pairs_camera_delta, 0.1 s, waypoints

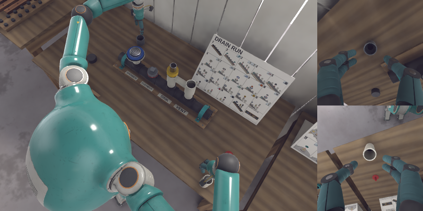R 215 289 921, 0 44 90, -60 -72 35, 58, tips 0 -38 145, 12 37 147, -12 37 147. L -108 -455 1325, 0 45 89, 27 86 -44, 64, tips 0 41 145, 12 -40 147, -12 -40 146. Base. Camera 1101, 1 -45 -89

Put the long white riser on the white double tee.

R: position x=-1 y=+8 z=+10 grip=+1 thumb thumb_x=+0 thumb_y=+0 thumb_z=+0 index index_x=+0 index_y=+0 index_z=+0 middle middle_x=+0 middle_y=+0 middle_z=+0 | L: position x=+0 y=+0 z=+0 grip=+1 thumb thumb_x=+0 thumb_y=+1 thumb_z=+0 index index_x=+0 index_y=-1 index_z=+0 middle middle_x=+0 middle_y=+0 middle_z=+0 | base forward=+0 left=+0 turn_left=+0.0
